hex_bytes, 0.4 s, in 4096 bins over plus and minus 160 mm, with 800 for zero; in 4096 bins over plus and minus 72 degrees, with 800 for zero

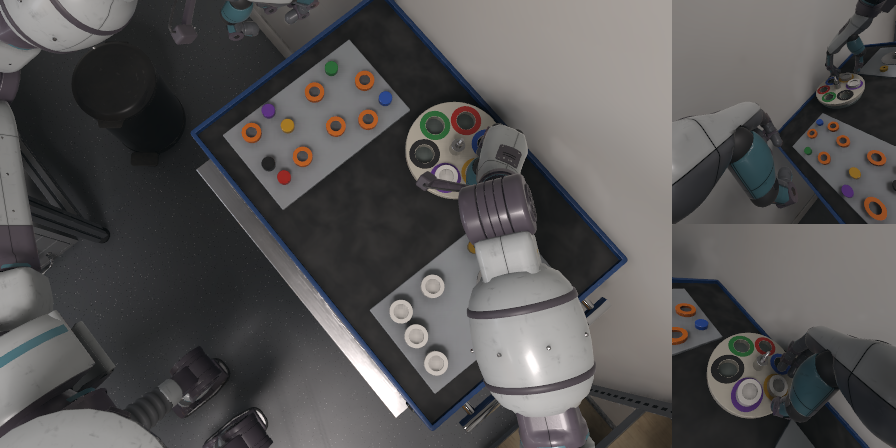R 245 962 254, 0 100 0, 48 0 88, 46, tips 21 24 153, 34 91 155, 9 91 155. L -100 848 456, 1 100 1, -95 1 -33, 24, tips 24 -27 133, 25 -89 135, 8 -54 93. Base. Camera 1042, 0 99 17, 100 0 0

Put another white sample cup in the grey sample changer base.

79347F7CB8088097F19D67FF8148007F47F7800800800800800800800800800800CDB800800800800800800800800800800800800
